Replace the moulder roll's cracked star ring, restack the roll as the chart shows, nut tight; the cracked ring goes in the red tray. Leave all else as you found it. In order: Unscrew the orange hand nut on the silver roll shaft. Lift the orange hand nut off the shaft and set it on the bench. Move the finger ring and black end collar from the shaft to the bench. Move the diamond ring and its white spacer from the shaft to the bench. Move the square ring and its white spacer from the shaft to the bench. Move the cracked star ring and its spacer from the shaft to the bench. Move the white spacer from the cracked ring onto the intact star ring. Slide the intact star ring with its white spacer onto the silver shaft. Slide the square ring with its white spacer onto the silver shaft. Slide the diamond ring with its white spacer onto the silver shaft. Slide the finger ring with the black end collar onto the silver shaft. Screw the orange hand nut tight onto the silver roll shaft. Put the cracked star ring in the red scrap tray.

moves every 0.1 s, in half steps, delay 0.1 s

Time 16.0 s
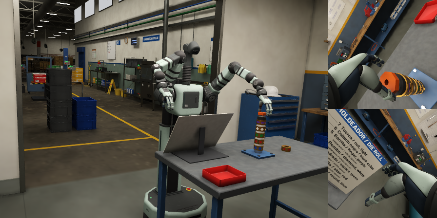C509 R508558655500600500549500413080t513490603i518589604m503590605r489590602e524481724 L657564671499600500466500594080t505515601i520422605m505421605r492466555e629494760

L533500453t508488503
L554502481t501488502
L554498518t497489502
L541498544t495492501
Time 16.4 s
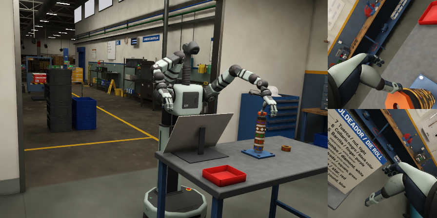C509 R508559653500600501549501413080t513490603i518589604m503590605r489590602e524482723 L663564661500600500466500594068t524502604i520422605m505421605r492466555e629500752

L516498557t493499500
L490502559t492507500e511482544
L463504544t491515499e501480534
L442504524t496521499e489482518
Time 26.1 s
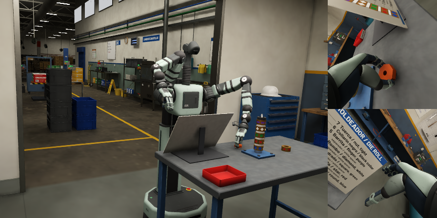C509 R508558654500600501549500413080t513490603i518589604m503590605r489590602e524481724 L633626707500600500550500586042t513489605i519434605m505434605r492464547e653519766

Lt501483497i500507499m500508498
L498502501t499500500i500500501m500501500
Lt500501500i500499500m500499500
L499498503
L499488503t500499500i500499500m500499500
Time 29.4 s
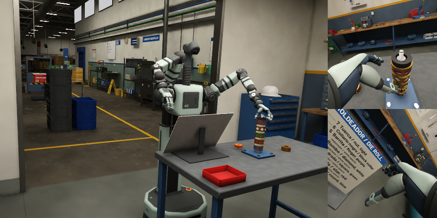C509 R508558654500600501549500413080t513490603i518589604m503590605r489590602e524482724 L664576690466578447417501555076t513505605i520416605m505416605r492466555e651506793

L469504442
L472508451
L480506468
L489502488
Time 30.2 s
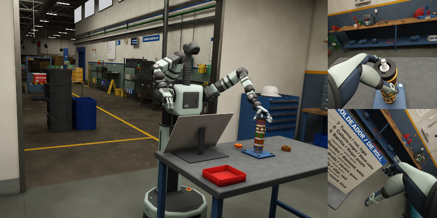C509 R508558654500600501549500413080t513490603i518589604m503590605r489590602e524482724 L658577678467577445414500551076t513505605i520416605m505416605r492466555e648504778

hold
L498500501
L500500500
hold
hold
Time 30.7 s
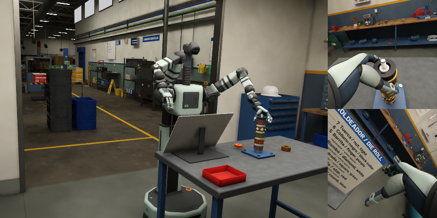C509 R508558654500600501549500413080t513490603i518589604m503590605r489590602e524482724 L658577678467577445414500551076t513505605i520416605m505416605r492466555e648504778

hold
L496498500t500497500i500503500m500504500
Lt500493500i500507500m500507500
L497498502t500490500i500509500m500510500
L498498504t499489500i500510500m500511500
Lt499493500i500511500m500512500
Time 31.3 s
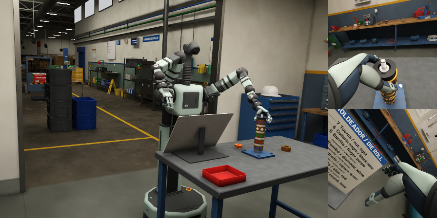C509 R508558654500600501549500413080t513490603i518589604m503590605r489590602e524482724 L658577678467577445414500551064t513499605i520422606m505423605r492466555e648504778

Lt499503500i500511500m500511500
Lt500495500i500499500m500502500
Lt501480499i500503500m500506499r500500498
Lt502466495i499507499m500510497
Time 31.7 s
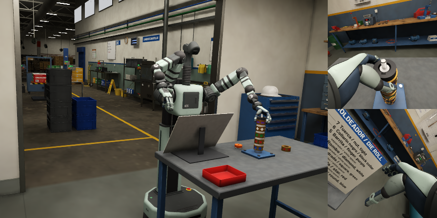C509 R508559654500600501549500413080t513490603i518589604m503590605r489590602e524482724 L659577678468577445414500550055t513499605i520431606m505430606r492466555e648504778

Lt502465494i499512499m500514497r500500497
Li499514498m500517496
L501496502t503467493i499515498m500518496r500500498
L501486502r500500498
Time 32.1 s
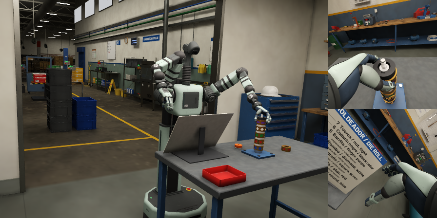C509 R508558654500600501549500413080t513490603i518589604m503590605r489590602e524482724 L658577678467577445414500551052t513494605i520430606m505428605r492466552e648504778

L501472502r500500498
L500446500
L499422503r500500498
L499408503
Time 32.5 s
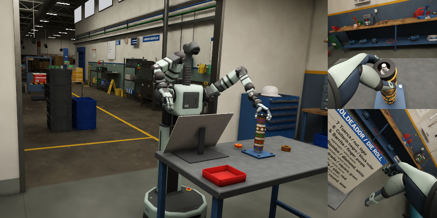C509 R508559654500600501549500413080t513490603i518589604m503590605r489590602e524482724 L658572678467577445414499551052t512494605i520430605m505429605r492466550e646502780

L501410506e484476525
L510430522r500499498
L524460542
L534502556
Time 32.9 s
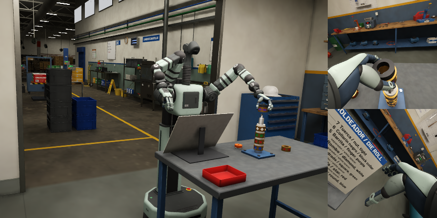C509 R508559654500600501549500413080t513490603i518589604m503590605r489590602e524481724 L660556681468577445414500550052t512494605i520430605m505429605r492466548e643497786

L539538565
L543562568t504467493r500499499
L540572567
L540574567
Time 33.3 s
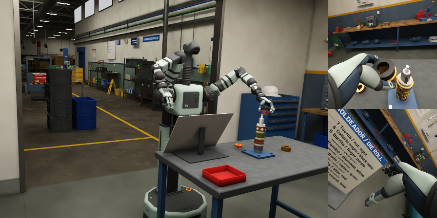C509 R509558654500600501549500413080t513490603i518589604m503590605r489590602e524481724 L670568696467577445414500550052t513494605i520430605m505429605r492465547e650506800

L540574567
L538574568
L538574568
L539572565
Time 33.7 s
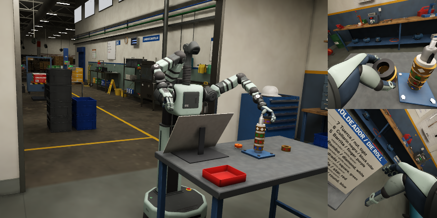C509 R509558654500600501549500413080t513490603i518589604m503590605r489590602e524481723 L678582708467577445414500551052t513494605i520430605m505429605r492464547e654515809

L539574565e508538526
L539574565e504514502
L540574567e505502488
L538572568e510508478
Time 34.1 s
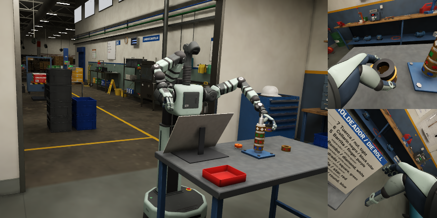C509 R509558654500600501549500413080t513490603i518589604m503590605r489590602e524482723 L689601723467577445414500550052t513494605i520430605m505429605r492464547e657523814

L536574564e515522478
L530576549e520548486
L519578533
L506568515
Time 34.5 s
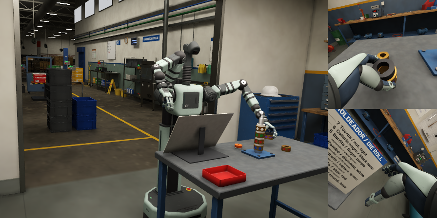C509 R509558654500600501549500413080t513490603i518589604m503590605r489590602e524482723 L695616733467577445414500551052t513494605i520430605m505429605r492464547e659528812

L500552504
L498534501
L497520502
L497506502
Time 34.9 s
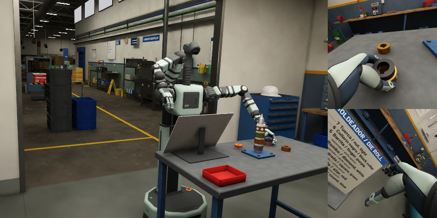C509 R509558654500600501549500413080t513490603i518589604m503590605r489590602e524482723 L696627734467577445414500551052t513494605i520430605m505429605r492464547e661540813

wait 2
L497502502t502474496i498511499m499513497
Lt501491500i499504500m500505500
Lt499500500i500499500m500499500
Lt500501500
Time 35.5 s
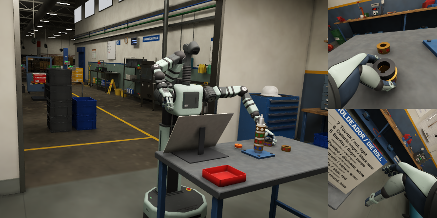C509 R508558654500600501549500413080t513490603i518589604m503590605r489590602e524482723 L696628734468577444414500551053t514495605i520430605m505428605r492464547e661541813

L497500502i500499500m500499500
L497496502t500501500i500499500
L498486504t500502500i500497500m500497500
L498474504t500506500i500493500m500493500r500501502
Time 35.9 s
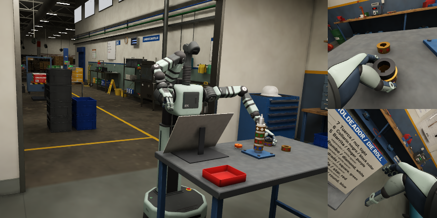C509 R509559654500600501549500413080t513490603i518589604m503590605r489590602e524482723 L696628734468577445414500550057t514497605i520428605m506426605r492464547e661541813

L496454500t499507500i500490500m500490500r500501504
L493438495t499507500i500491500m500491500r500501504
L480432472m500495500r500501505
L462436450t500501500m500499500r500501505
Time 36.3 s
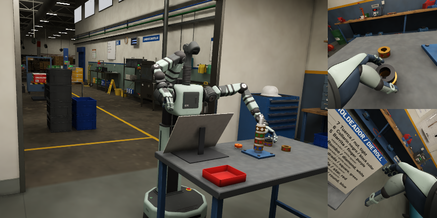C509 R509558654500600501549500413080t513490603i518589604m503590605r489590602e524482723 L695620734468577444414500550074t513504605i520418606m506417605r492465550e660533813

L451440434e493460479
L447442427e494464473
L448442424r500500501e493462463
L446442425
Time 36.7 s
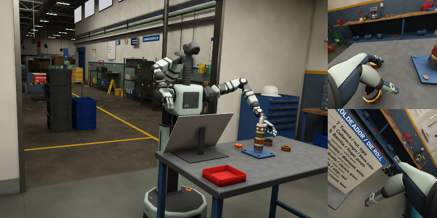C509 R508558654500600501549500413080t513490603i518589604m503590605r489590602e524482723 L687607721468577445414500550076t513505605i520416605m506416605r492466555e658524808

L446444425
L446442425
L446442425
L446444425
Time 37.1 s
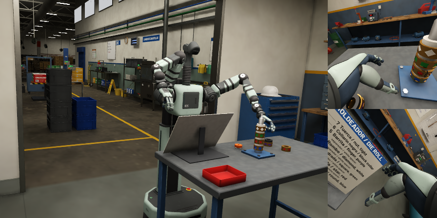C509 R508558654500600501549500413080t513490603i518589604m503590605r489590602e524482724 L676596705468577445414500550076t513505605i520416605m506416605r492466555e656514798

L448454424
L449468426
L453486430
L460502438
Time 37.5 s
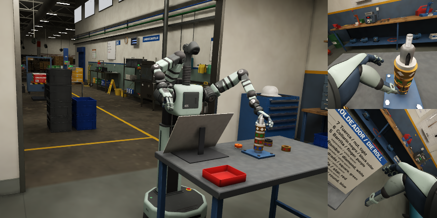C509 R508558654500600501549500413080t513490603i518589604m503590605r489590602e524482724 L665587689467577445414500550076t513505605i520416605m506416605r492466555e651507784

L473508456
L482504473
L491500489
hold
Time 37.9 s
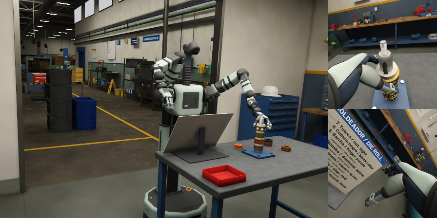C509 R508559654500600501549500413080t513490603i518589604m503590605r489590602e524482724 L659588679467577445414500551076t513505605i520416605m506416605r492466555e648506773

hold
hold
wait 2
L499498503
L500498504
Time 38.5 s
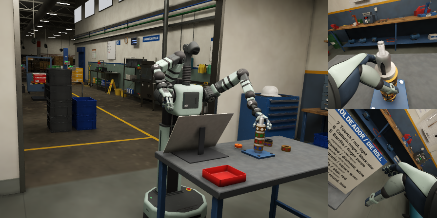C509 R508558654500600501549500413080t513490603i518589604m503590605r489590602e524482724 L659588678467577445414500551076t513505605i520416605m506416605r492466555e648506772

hold
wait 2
L497498499t500497500i499503500m500503500
Lt500493500i499507500m500506500
L497498502t500490500i500509500m500509500
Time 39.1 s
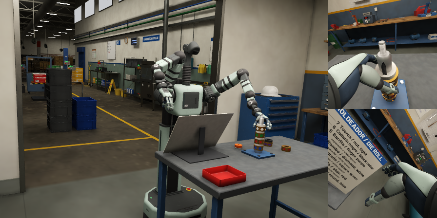C509 R508558654500600501549500413080t513490603i518589604m503590605r489590602e524482724 L659588679467577445414500551075t513504605i520417606m506417605r492466555e648506773

Lt500489500i500510500m500511500
L498498504t500489500i500511500m500512500
Lt500502500i500511500m500512500
Lt500495500i500501500m500502499
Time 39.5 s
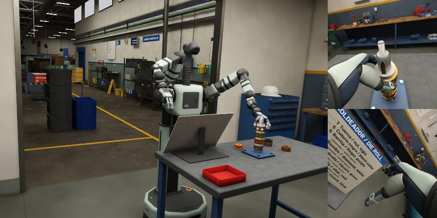C509 R508558654500600501549500413080t513490603i518589604m503590605r489590602e524482724 L658588679467577445414500551055t513496605i520428606m506427606r492466555e648506773

Lt501481499i499504500m499506499r500499498
Lt502466495i499508499m499509497r500500497
Lt502465494i499512499m499513497
Lt502467493i499515498m500516496r500500498
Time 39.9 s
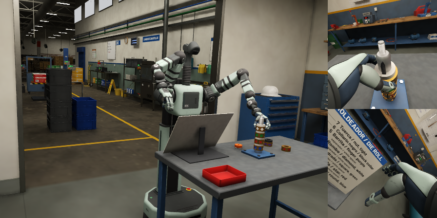C509 R508558654500600501549500413080t513490603i518589604m503590605r489590602e524482724 L658588679467577445414500551053t513494605i520429606m505428605r492466554e648506773

L500496500i499516498m500517496r500500498
L500488500r500500498
L499474503r500500498
L499448503
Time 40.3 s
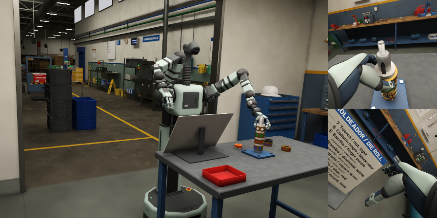C509 R508559654500600501549500413080t513490603i518589604m503590605r489590602e524482724 L658587679467577445414499551052t512494605i520429606m505428605r492466551e647506773

L499424503t504467493r500500498
L499410503
L499406503
L499404503r500499499
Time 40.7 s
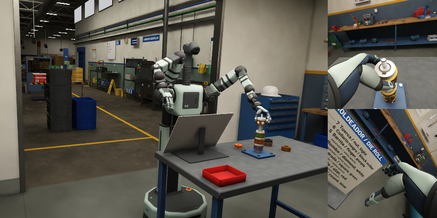C509 R508558654500600501549500413080t513490603i518589604m503590605r489590602e524482724 L658575679467577445414500551052t512494605i520429605m505428605r492466549e644500778

L499406503
L498418508500502500500
L502436515500504500500
L515472526499506498500r500499499
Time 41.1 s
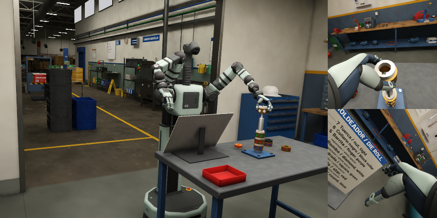C509 R508558654500600501549500413080t513490603i518589604m503590605r489590602e524482724 L659557679467577445414500551052t512493605i520429605m505428605r492465548e638493784

L531506538497508499500
L540538551500510500500
L542556559500512500500
L521574562500516500500
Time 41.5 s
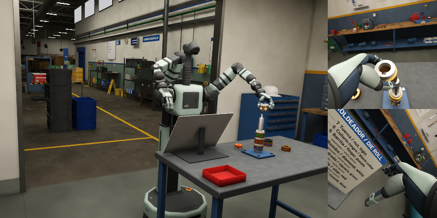C509 R508559654500600501549500413080t513490603i518589604m503590605r489590602e524482724 L664557686465577446417500555052t512493605i520429605m505428605r492464547e642496791

L499584558500518500500
L484588557500516500500e540554537
L481588556500514500500
L481588556500516500500
